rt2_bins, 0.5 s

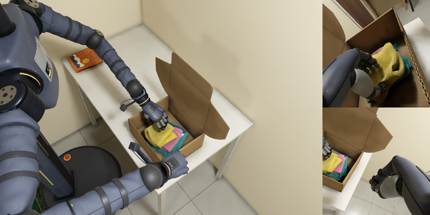R 477 -385 1084, 1 22 -97, 94 34 9, 0, tips 13 42 123, 22 49 125, 4 51 125, -13 51 121, -28 53 109. L 496 -87 865, 7 -10 -99, -58 80 -13, 43, tips 15 -18 125, 21 -76 125, 4 -76 125, -12 -76 121, -27 -78 109. Base. Camera 347 -730 1933, 16 56 -81, 96 -27 0

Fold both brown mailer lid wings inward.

0 128 128 128 128 128 128 255 128 128 128 128 128 128 128 128 128 128 128 128 128 128 128 128 128 162 138 137 130 142 128 128 128 128 128 128 128 128 128 128 128 128 128 128 128 128 128 128
